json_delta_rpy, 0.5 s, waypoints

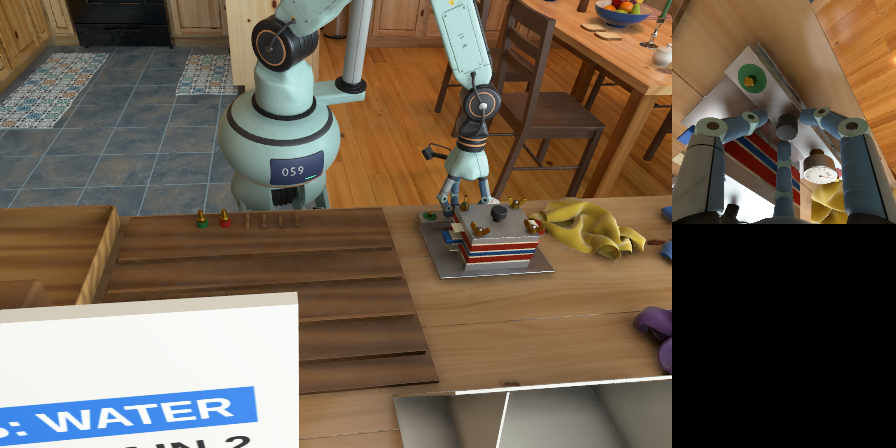R 376 278 51, 13 -4 -99, -13 99 -5, 42, tips 0 -29 146, 25 14 146, -25 15 146. Base. Camera 1040 -329 681, -70 32 -63, 38 92 5

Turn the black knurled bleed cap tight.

{"arm": {"position": {"x": -2.5, "y": 1.7, "z": 2.6}, "rotation": {"roll": -1.8, "pitch": -6.8, "yaw": 0.2}, "thumb": {"thumb_x": 0.0, "thumb_y": -0.1, "thumb_z": 0.0}, "index": {"index_x": -0.1, "index_y": 0.0, "index_z": 0.0}, "middle": {"middle_x": -0.1, "middle_y": 0.1, "middle_z": 0.0}}, "base": {"forward": -0.1, "left": 0.1, "turn_left": 0.0}}
